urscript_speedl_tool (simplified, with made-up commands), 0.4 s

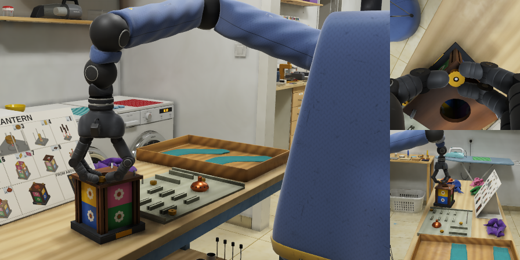R -220 349 1136, 0 100 0, -100 0 6, 11, tips 0 -19 158, 15 14 160, -15 15 160. Camera 506, 0 19 98, 100 -2 0

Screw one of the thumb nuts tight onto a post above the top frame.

speedl(in_tool([0.000, 0.000, -0.002, 0.00, 0.00, -0.11]), a=5)
rq_move(219)
set_thumb([0.000, -0.017, 0.001])
set_index([0.000, 0.019, 0.002])
set_middle([0.000, 0.019, 0.002])
